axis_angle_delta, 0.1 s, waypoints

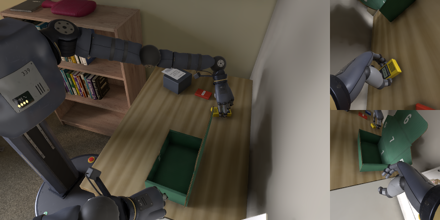R 578 -80 908, -7 4 -100, 51 86 0, 36, tips 15 21 125, 24 73 125, 6 72 125, -10 40 66, -21 39 59. L 646 498 800, 18 10 -98, -48 88 0, 43, tips 15 -18 124, 23 -76 125, 6 -76 125, -10 -40 61, -21 -40 56. Base. Camera 718 -240 1505, -32 63 -71, 89 45 -1

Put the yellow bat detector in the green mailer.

right position: 0.1 0.1 0.0; rotation: 0.31 -0.04 0.95 0.8; gripper: 3.7; thumb: 0.0 0.0 0.0; index: 0.0 0.2 0.0; middle: 0.0 0.0 0.0; ring: 0.0 0.0 0.0; little: 0.0 0.0 0.0
left position: 0.0 0.0 0.1; rotation: -0.08 0.19 -0.98 0.5; gripper: 2.9; thumb: 0.1 -1.7 -0.3; index: -0.1 0.9 -0.1; middle: 0.0 0.9 -0.2; ring: 0.0 0.0 -0.4; little: 0.0 0.0 -0.2
base: 0.0 0.0 0.0
